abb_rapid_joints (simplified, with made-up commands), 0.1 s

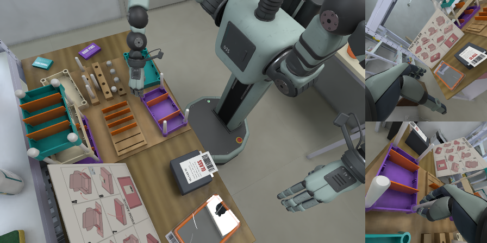R joints 128 39 41 117 23 -3 -68, 471 -112 869, 0 -2 -100, 58 81 -2, 4, tips 13 29 104, 17 48 105, 3 43 105, -11 40 102. L joints 160 -3 -86 109 -76 -30 -19, 341 446 1118, 0 0 -100, -100 0 0, 81, tips 13 10 103, 18 -89 104, 3 -89 105, -11 -90 102. Torso joints 650. Base. Camera 631 345 1576, -30 -33 -90, -84 54 8
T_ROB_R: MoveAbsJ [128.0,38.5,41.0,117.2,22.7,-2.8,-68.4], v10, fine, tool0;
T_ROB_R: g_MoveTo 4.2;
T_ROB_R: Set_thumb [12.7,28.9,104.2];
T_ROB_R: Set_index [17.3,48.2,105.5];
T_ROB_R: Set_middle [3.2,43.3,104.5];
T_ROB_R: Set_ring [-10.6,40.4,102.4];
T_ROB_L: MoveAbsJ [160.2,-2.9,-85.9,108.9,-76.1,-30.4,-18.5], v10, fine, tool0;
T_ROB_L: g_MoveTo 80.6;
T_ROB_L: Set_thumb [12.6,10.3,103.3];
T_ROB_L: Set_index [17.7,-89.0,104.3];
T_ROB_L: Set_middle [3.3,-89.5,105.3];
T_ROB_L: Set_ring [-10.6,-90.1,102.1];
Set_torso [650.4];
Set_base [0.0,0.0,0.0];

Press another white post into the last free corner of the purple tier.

T_ROB_R: MoveAbsJ [127.0,38.4,40.7,117.0,22.1,-2.1,-68.9], v40, fine, tool0;
T_ROB_R: g_MoveTo 0.0;
T_ROB_R: Set_thumb [13.9,38.0,101.7];
T_ROB_R: Set_index [17.0,39.9,102.6];
T_ROB_R: Set_middle [3.3,42.5,104.1];
T_ROB_R: Set_ring [-10.6,41.2,102.4];
Set_base [-0.1,0.1,0.0];
